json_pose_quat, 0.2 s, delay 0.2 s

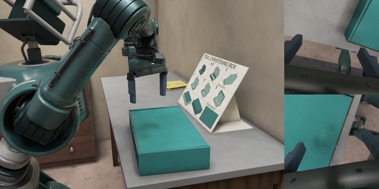R 358 -42 235, -1 0 -100, -93 -36 1, 108. L 391 336 233, 1 0 -100, -1 -100 0, 107. Base. Camera 148 -862 497, 22 93 -29, 97 -24 -4
{"right": {"position": [0.358, -0.042, 0.235], "rotation": [0.003, 0.825, -0.565, -0.005], "gripper": 0.108}, "left": {"position": [0.391, 0.336, 0.233], "rotation": [0.002, -1.000, 0.004, -0.004], "gripper": 0.107}, "base": [0.000, 0.000, 0.000]}

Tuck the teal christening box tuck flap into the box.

{"right": {"position": [0.356, -0.092, 0.257], "rotation": [0.002, 0.889, -0.458, -0.004]}, "left": {"position": [0.391, 0.335, 0.233]}}
